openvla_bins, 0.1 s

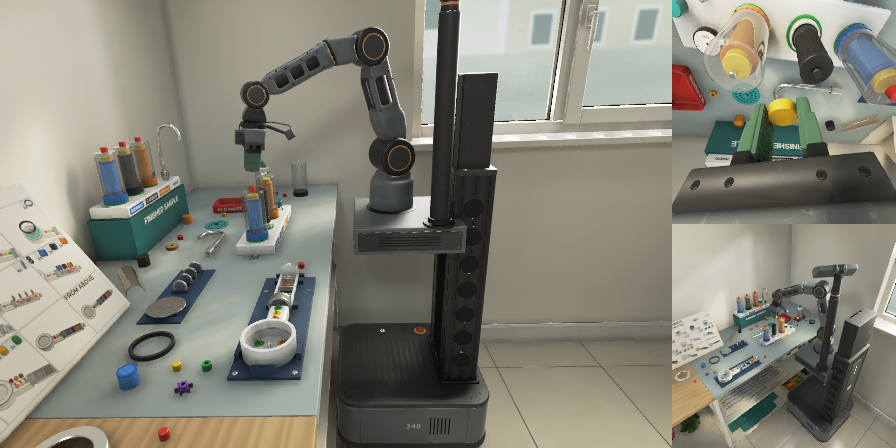R -233 -162 1120, -10 95 30, 30 32 -90, 27. Base. Camera 427, -4 -94 -35

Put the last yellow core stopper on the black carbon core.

132 135 124 128 124 127 44 128 128 128
